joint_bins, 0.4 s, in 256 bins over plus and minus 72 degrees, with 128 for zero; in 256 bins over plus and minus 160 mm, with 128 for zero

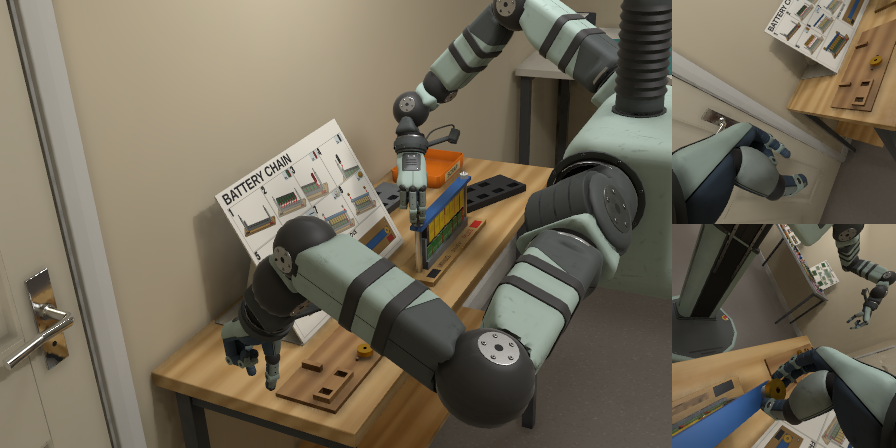R joints 126 17 -1 89 -35 -53 -103, 473 -192 938, 2 0 -100, -40 91 -1, 23, tips 13 19 105, 20 55 106, 5 55 106, -8 34 55. L joints 150 98 50 112 74 -3 -93, 413 419 993, -1 0 -100, -94 35 1, 16, tips 13 -19 105, 13 -60 105, 5 -36 62, -9 -34 55. Torso joints 744. Base. Camera -142 1116 1623, 47 -77 -43, -87 -49 -7

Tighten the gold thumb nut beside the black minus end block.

135 133 127 141 135 148 142 17 128 141 125 127 125 126 128 125 125 128 128 126 128 128 128 128 128 128 128 53 128 128 128 128 128 128 128 128 128 128 128 128 128 128 128 128
